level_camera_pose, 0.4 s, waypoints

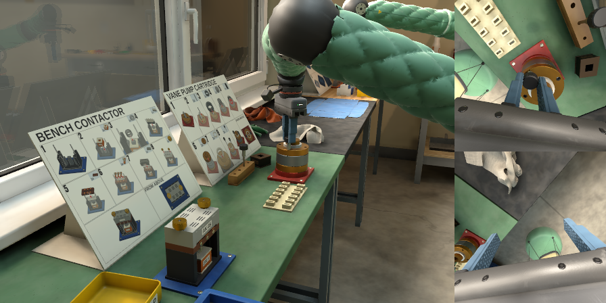R 438 194 1559, 0 100 -1, 87 0 49, 110. L 177 342 1215, 0 100 0, -34 0 94, 24. Camera 474, 0 30 95, 100 1 0
R610548640500600499587500549110 L544585554500600500466500594024

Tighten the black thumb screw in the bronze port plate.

L544586554500600500546500589000
